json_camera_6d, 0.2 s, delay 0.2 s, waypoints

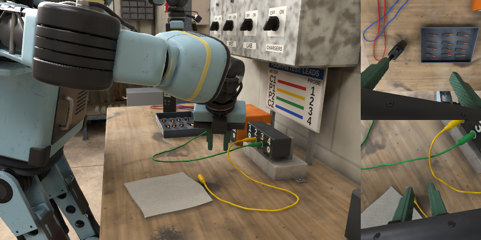R 92 60 743, 5 75 66, 99 4 -12, 26. L -13 -273 1235, 0 96 28, -3 28 -96, 110. Base. Camera 363, 0 -96 -28
{"right": {"position": [0.092, 0.060, 0.743], "rotation": [0.112, -0.661, 0.742, 0.993, 0.037, -0.116], "gripper": 0.026}, "left": {"position": [-0.013, -0.273, 1.235], "rotation": [1.000, 0.007, -0.025, -0.026, 0.280, -0.960], "gripper": 0.110}, "base": [0.000, 0.000, 0.000]}

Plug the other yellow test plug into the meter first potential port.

{"right": {"position": [0.056, 0.109, 0.745], "rotation": [-0.186, -0.659, 0.728, 0.979, -0.059, 0.197], "gripper": 0.026}, "left": {"position": [-0.013, -0.274, 1.235], "rotation": [1.000, 0.005, -0.025, -0.026, 0.280, -0.960], "gripper": 0.110}, "base": [0.000, 0.000, 0.000]}
